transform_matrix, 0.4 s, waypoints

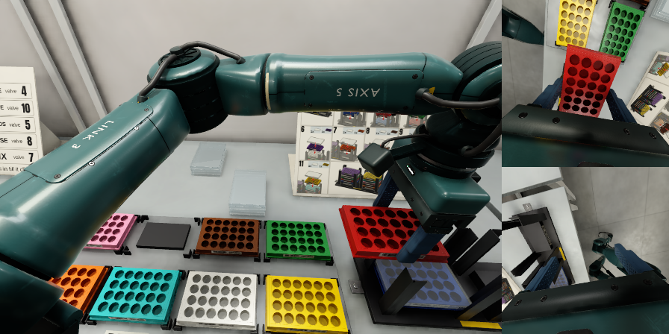R 287 -364 172, 0 1 -100, -95 -31 0, 104. L 383 -90 160, 0 3 -100, 95 31 1, 80. Base. Head 21 39. Camera 110 30 441, 73 27 -62, 35 -94 0
right matrix: 0.310 -0.951 -0.002 0.287 -0.951 -0.310 0.007 -0.364 -0.007 0.000 -1.000 0.172; gripper: 0.104
left matrix: -0.306 0.952 0.001 0.383 0.952 0.306 0.032 -0.090 0.030 0.011 -0.999 0.160; gripper: 0.080
base: 0.000 0.000 0.000
head: 0.359 0.673

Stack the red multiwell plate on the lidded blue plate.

right matrix: 0.310 -0.951 -0.002 0.287 -0.951 -0.310 0.009 -0.364 -0.009 -0.001 -1.000 0.172
left matrix: -0.303 0.953 0.001 0.397 0.953 0.303 0.026 -0.176 0.025 0.009 -1.000 0.151; gripper: 0.070
